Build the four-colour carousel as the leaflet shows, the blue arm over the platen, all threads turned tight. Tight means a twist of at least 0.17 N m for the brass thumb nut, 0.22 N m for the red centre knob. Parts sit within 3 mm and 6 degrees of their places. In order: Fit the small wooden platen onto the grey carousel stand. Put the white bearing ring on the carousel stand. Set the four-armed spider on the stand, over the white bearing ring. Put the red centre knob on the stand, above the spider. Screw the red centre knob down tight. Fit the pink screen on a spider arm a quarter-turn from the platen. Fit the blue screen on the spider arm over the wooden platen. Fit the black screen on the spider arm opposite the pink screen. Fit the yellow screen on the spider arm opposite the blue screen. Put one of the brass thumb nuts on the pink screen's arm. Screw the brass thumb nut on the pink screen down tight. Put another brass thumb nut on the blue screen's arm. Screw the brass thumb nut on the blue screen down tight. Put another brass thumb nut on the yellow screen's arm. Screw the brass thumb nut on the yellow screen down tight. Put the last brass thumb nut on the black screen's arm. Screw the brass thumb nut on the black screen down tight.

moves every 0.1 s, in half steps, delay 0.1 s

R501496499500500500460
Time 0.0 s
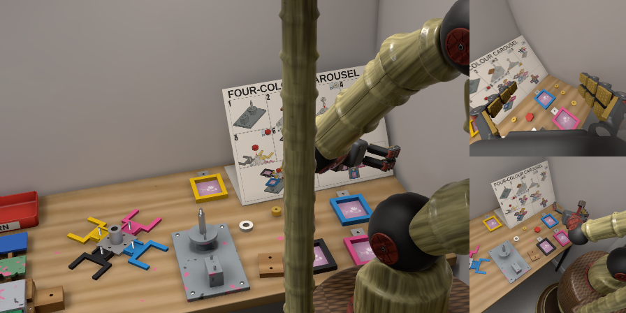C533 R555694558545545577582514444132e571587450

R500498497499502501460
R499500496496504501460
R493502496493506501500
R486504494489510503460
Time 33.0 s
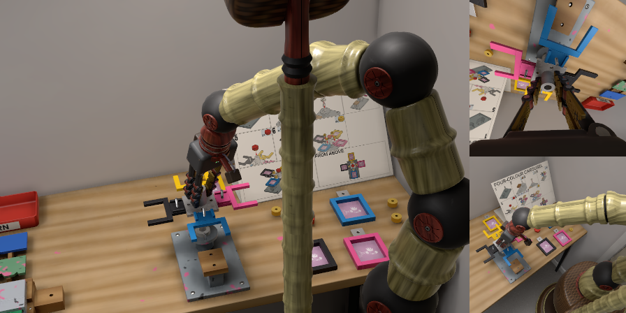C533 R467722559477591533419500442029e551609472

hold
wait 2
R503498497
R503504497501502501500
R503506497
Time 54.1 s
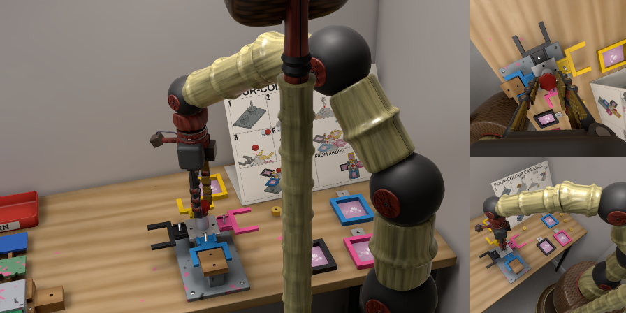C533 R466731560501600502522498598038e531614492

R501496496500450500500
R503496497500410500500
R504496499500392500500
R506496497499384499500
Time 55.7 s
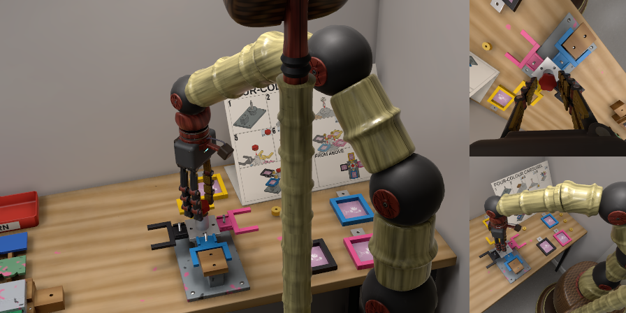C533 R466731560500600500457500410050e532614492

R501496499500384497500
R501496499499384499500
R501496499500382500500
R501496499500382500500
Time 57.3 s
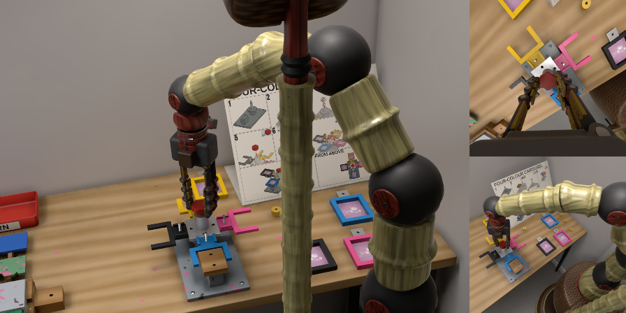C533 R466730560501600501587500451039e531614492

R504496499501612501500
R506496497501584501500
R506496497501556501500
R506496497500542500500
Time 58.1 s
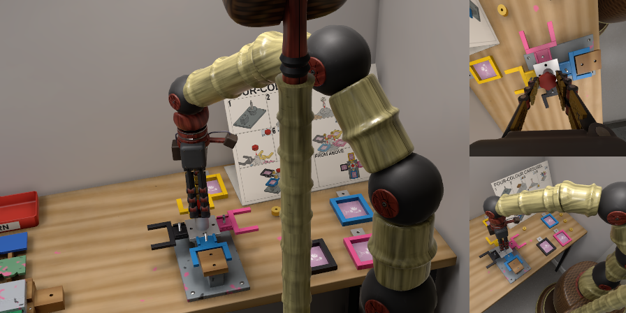C533 R466731560501600501496501400039e531614492

R504496496500602500500
R506496494501614501500
R506496494501610501500
R506496494500584500500
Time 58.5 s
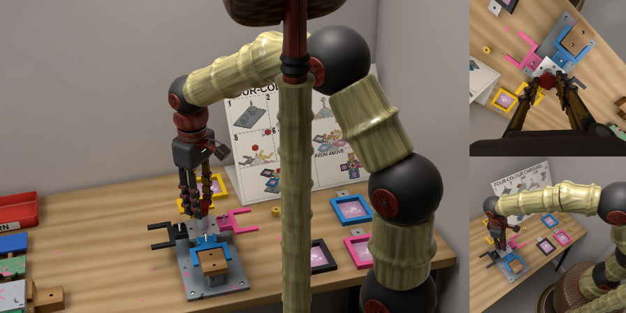C533 R466731561501600501433501426039e531614492

R503496494497556500500
R503496494499542501500
R503496494500538500500
R503496494500538500500
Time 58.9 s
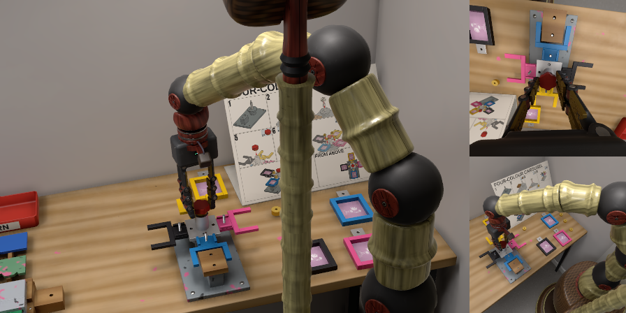C533 R466731561501600501406501467039e531614492

R503496494499544501500
R503496494499572501500
R503496494499602501500
R503496494500614503500
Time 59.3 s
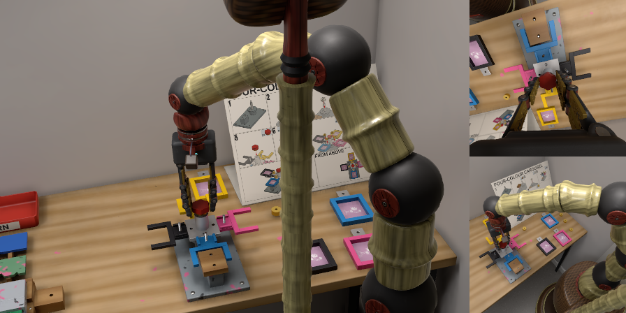C533 R466731561501600501400501506039e531614492

R501496493500610503500
R501496493499584501500
R500496494499556501500
R500496494500542500500
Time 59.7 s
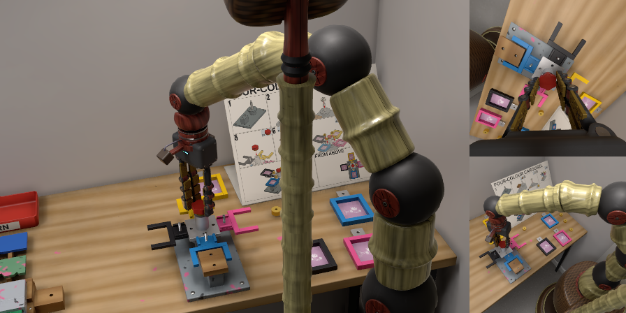C533 R466731560501600500433500574039e531614492

R500496494500538500500
R500496494499538501500
R501496496500544503500
R501496496500572503500
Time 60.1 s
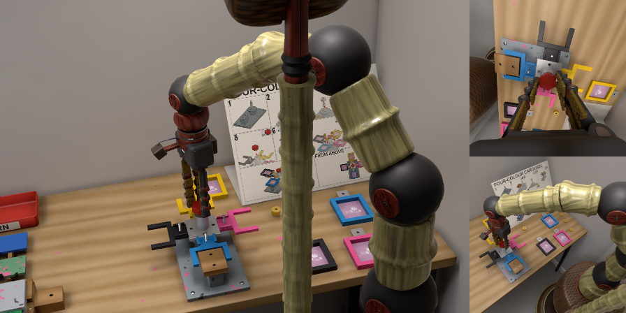C533 R466731560501600500459500591039e531614492

R501496496499598501511
R501496496499598501500
R501496496500580500500
R501496496500546500500
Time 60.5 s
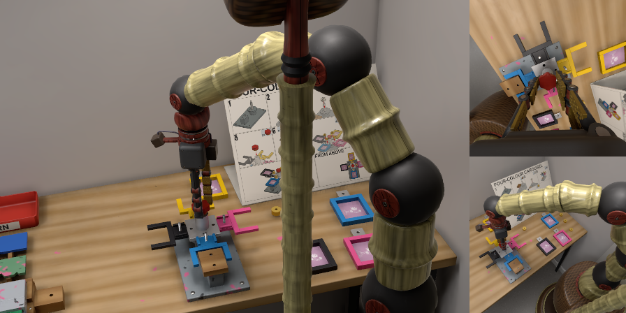C533 R466731560500600500521500598039e531614492

hold
R503496500
hold
hold
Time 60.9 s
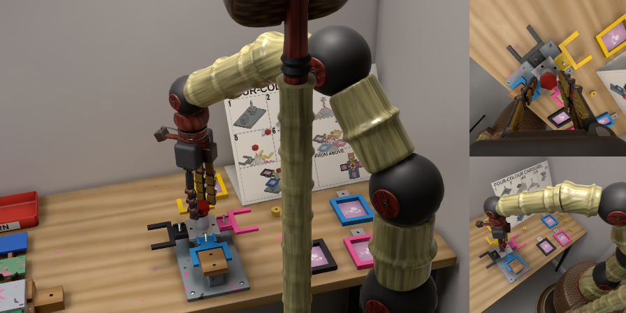C533 R466731560500600500540500592050e531614492

hold
R503496497500468500500
R503496497500432500500
R503496497500408500500
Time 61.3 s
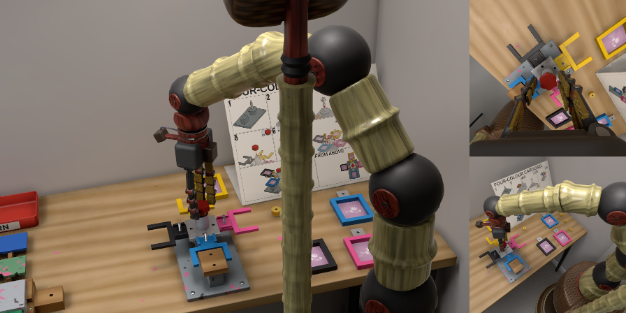C533 R466731560501600500531500595050e531614492

R503496497500392500500
R501496499500384500500
R501496499500382500500
R503498497499382499500
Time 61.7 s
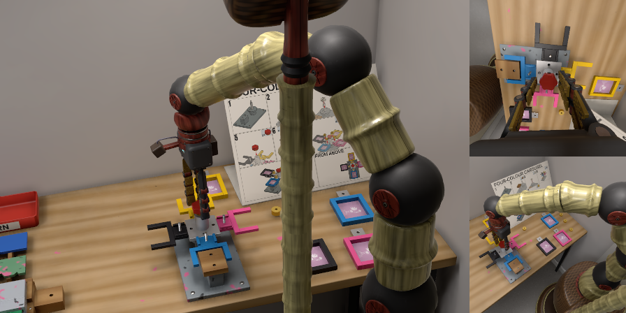C533 R466731560500600500455500589050e531614492

R504498499500384497500
R503496500500384500500
R503496497500382500500
R504496499500382500500
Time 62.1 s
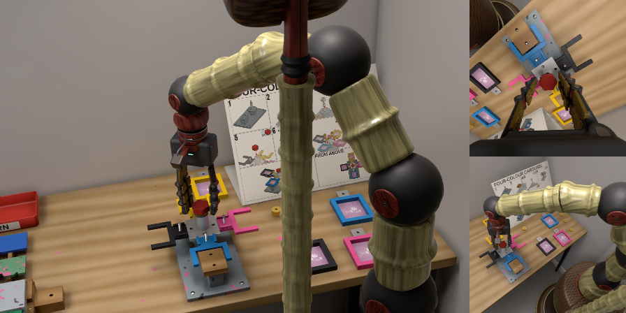C533 R466731560501600500402501521050e531614492

R503496497500382497500
R501496499500384497500
R501498499500388500500
R503496500500416500500
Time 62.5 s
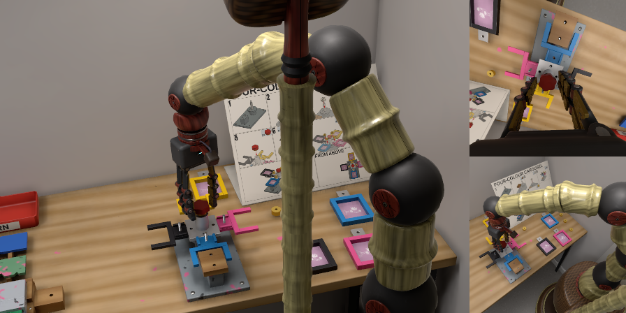C533 R466731560501600500422501437050e531614492

R504496499500446500500
R501496499500460500500
R501498499500462500500
R501496499500462500500
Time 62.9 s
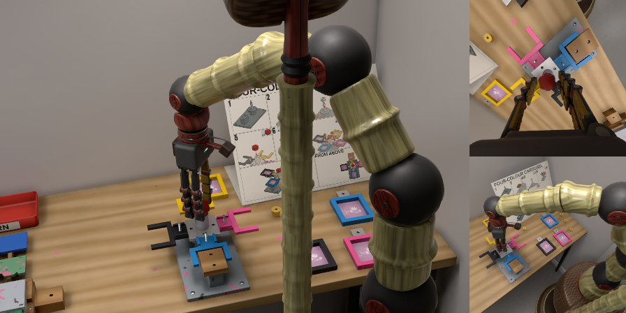C533 R466731560501600501462501408050e531614492

R503496497500456500500
R504496499500428500500
R503496500501400499500
R501496499501386499500
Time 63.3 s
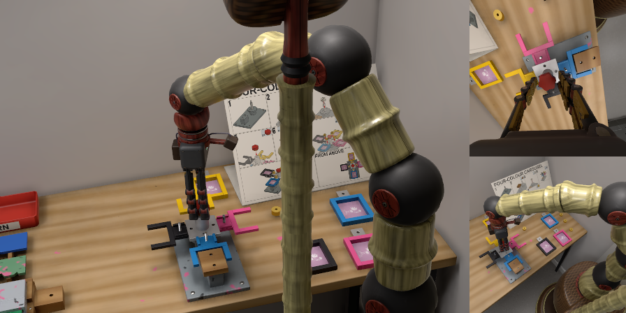C533 R466731560501600501501501400050e531614492

R500496497500382500500
R501498499499382499500
R503498500500384500500
R501496499500384500500
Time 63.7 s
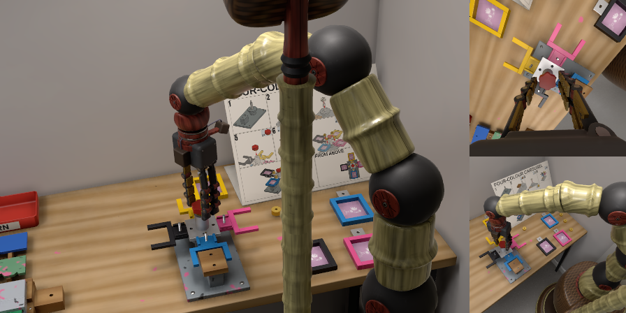C533 R466731560501600501578500437050e531614492

R501496496501386499485
R501496496501400499500
R503496497500426500500
R503496500500486500500
